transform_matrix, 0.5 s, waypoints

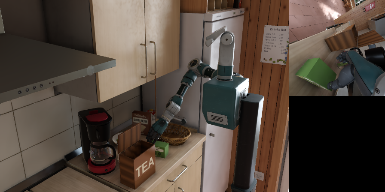R 447 30 112, 42 6 -91, -15 99 0, 86, tips 15 -3 124, 21 98 125, 4 97 125, -12 98 122, -28 98 106. Camera -448 1336 985, 56 -75 -35, -81 -59 -2
matrix: -0.896 -0.153 0.417 0.447 -0.139 0.988 0.062 0.030 -0.421 -0.002 -0.907 0.112; gripper: 0.086; thumb: 0.015 -0.003 0.124; index: 0.021 0.098 0.125; middle: 0.004 0.097 0.125; ring: -0.012 0.098 0.122; little: -0.028 0.098 0.106

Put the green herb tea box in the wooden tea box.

matrix: -0.904 -0.155 0.399 0.427 -0.198 0.978 -0.068 0.002 -0.380 -0.140 -0.914 0.081; gripper: 0.083; index: 0.021 0.095 0.126; middle: 0.004 0.096 0.125; ring: -0.012 0.097 0.122
